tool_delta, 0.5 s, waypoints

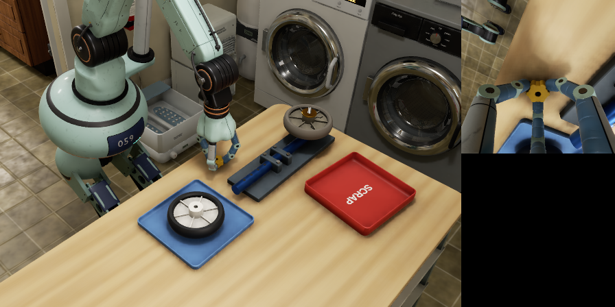R -14 843 965, 0 100 0, 74 0 -68, 27, tips 0 -23 146, 19 10 146, -18 10 145. Camera 861, 2 65 76, 100 -3 0

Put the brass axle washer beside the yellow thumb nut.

R500500499500500500521t500492501i509506501m490506501
